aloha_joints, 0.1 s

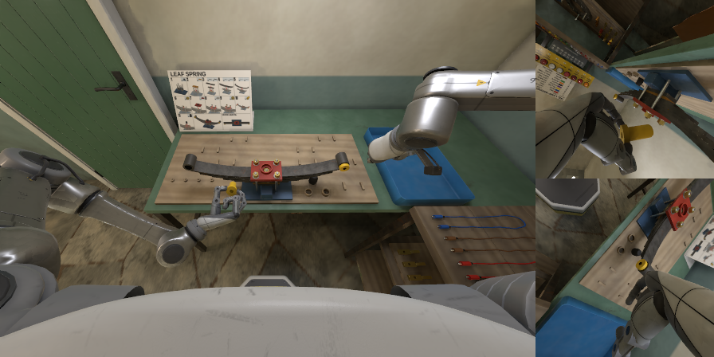R joints 90 87 -97 128 -118 69 159, 497 -394 274, 33 -77 -54, 34 64 -69, 26, tips 15 22 122, 17 80 123, 7 47 80, -11 44 71. L joints 56 57 -124 121 -85 -71 24, 433 115 196, 95 -19 25, 12 95 27, 15, tips 16 -29 122, 18 -73 123, 7 -48 68, -11 -46 60. Torso joints 803. Base. Head 0 55. Camera 127 0 691, 57 0 -82, 0 -100 0
[0.973, 0.989, -2.166, 2.113, -1.490, -1.231, 0.425, 0.14, 0.016, -0.029, 0.122, 0.018, -0.073, 0.123, 0.007, -0.048, 0.068, -0.011, -0.046, 0.060, 1.572, 1.512, -1.687, 2.227, -2.066, 1.211, 2.771, 0.25, 0.015, 0.022, 0.122, 0.017, 0.080, 0.123, 0.007, 0.047, 0.080, -0.011, 0.044, 0.071, 0.803, 0.000, 0.000, 0.000, -0.001, 0.959]

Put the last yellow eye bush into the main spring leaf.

[0.971, 1.073, -2.180, 2.019, -1.674, -1.258, 0.492, 0.00, 0.017, -0.046, 0.116, 0.020, -0.057, 0.116, 0.007, -0.048, 0.067, -0.011, -0.047, 0.060, 1.571, 1.511, -1.688, 2.225, -2.068, 1.210, 2.771, 0.25, 0.015, 0.021, 0.122, 0.017, 0.081, 0.123, 0.007, 0.047, 0.080, -0.011, 0.044, 0.071, 0.804, 0.000, 0.000, 0.000, -0.002, 0.959]
